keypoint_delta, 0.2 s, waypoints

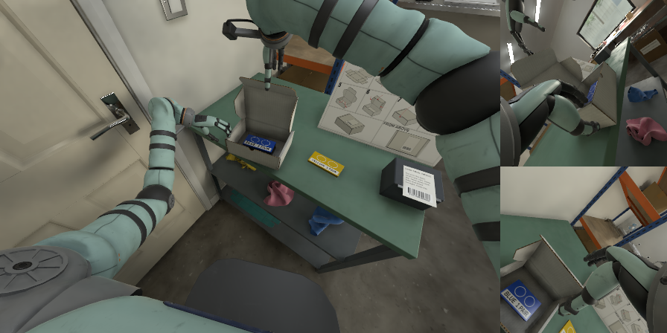R 52 216 452, 2 100 5, 30 -5 95, 81, tips 13 -10 103, 18 89 104, 3 89 105. L -116 429 450, 45 89 2, -89 45 -2, 40, tips 13 -13 104, 18 -65 105, 3 -66 105. Base. Camera 500, -2 81 59, 100 3 0

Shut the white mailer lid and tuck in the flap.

R518509537509499525493502473t499519501i500482501m500485500 L501507500508495499483509500t500500500i500500500m500509500 B500500500
